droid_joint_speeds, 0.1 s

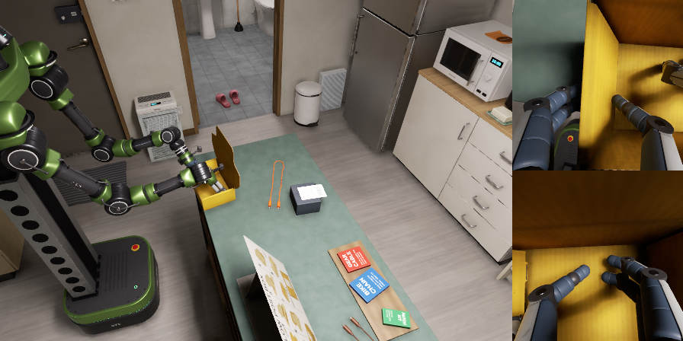R joints -5 25 76 42 -84 75, 696 -82 860, 43 8 -90, 23 -97 2, 19, tips 0 -20 144, 12 22 146, -12 12 142. L joints -16 13 98 28 -75 109, 611 39 875, 37 6 -93, 17 -99 0, 38, tips 0 29 145, 12 -27 147, -12 -27 147. Torso joints 613. Base. Camera 598 -1238 2064, 17 70 -69, 97 -25 -2

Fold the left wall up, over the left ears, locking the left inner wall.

[0.00, 0.00, 0.00, 0.00, 0.00, 0.00, 0.78, 0.000, 0.000, 0.000, 0.000, 0.000, 0.000, 0.000, 0.000, 0.000, 0.03, -0.02, 0.00, 0.02, 0.01, -0.04, 0.73, 0.000, 0.000, 0.000, 0.000, 0.000, 0.000, 0.000, 0.000, 0.000, 0.000, 0.000, 0.000, 0.00]
